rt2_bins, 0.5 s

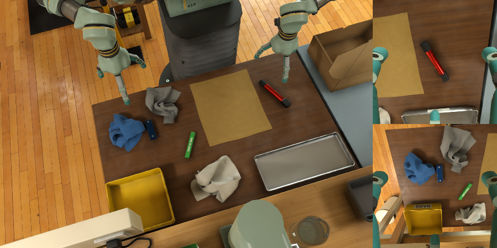R 443 -361 1123, 1 0 -100, 54 84 1, 142, tips 0 -81 147, 70 40 147, -70 40 147. L 441 196 974, 0 0 -100, -40 92 0, 142, tips 0 81 147, 70 -41 147, -70 -41 147. Base. Camera 1037 -252 1953, -42 5 -91, 27 96 -7

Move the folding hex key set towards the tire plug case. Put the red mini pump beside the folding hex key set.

0 141 134 72 128 129 163 65 128 140 128 114 121 128 142 121 128 137 125 105 128 128 128 64 128 117 128 114 136 128 142 136 128 128 128 128
